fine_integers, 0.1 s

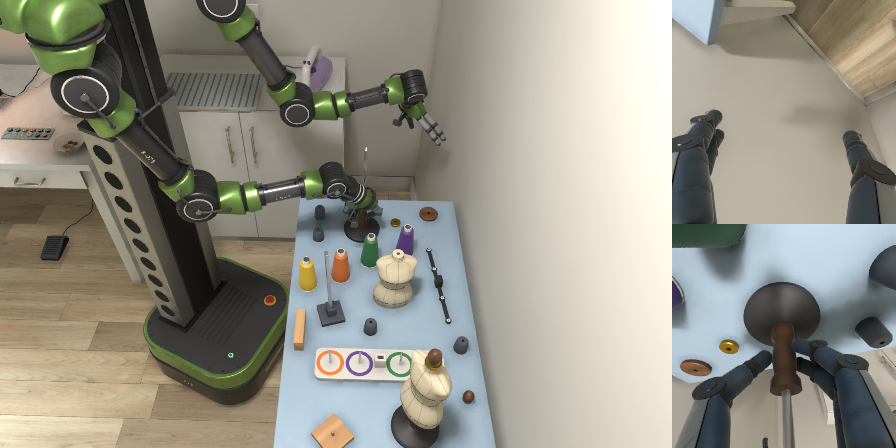R 496 202 853, -11 40 -91, -96 -26 1, 21, tips 0 -21 145, 12 17 147, -12 16 147. L 546 576 917, 40 24 -88, -83 51 -24, 126, tips 0 75 145, 12 -74 147, -12 -74 147. Base. Camera 911 -794 1977, -31 60 -74, 89 45 0
49623,20246,85298,-22602,17302,4952,2101,0,-2135,14542,1152,1709,14682,-1151,1643,14658,54569,57629,91680,-13585,22793,-55,12610,0,7518,14543,1152,-7409,14653,-1151,-7409,14653,0,0,0

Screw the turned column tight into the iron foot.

49686,20208,85102,-22404,17436,4852,155,0,-139,13732,1152,262,14121,-1152,298,14103,54528,57615,91697,-13584,22789,-53,12610,0,7519,14542,1151,-7410,14652,-1151,-7410,14652,-9,-25,-1
